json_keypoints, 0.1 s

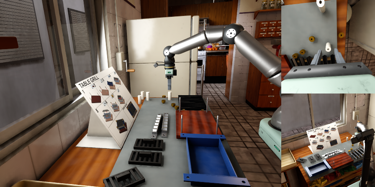R 591 -306 99, 0 0 -100, 0 -100 0, 42. Base. Camera 568 865 410, 17 -94 -29, -98 -17 -5
{"arm": {"points": [590.6, -305.7, 219.4, 590.7, -274.8, 99.4, 590.7, -336.7, 99.4]}, "base": [0.0, 0.0, 0.000]}

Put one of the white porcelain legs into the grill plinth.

{"arm": {"points": [589.4, -306.1, 201.2, 589.4, -275.1, 81.2, 589.4, -337.0, 81.2]}, "base": [-0.2, 0.0, 0.000]}
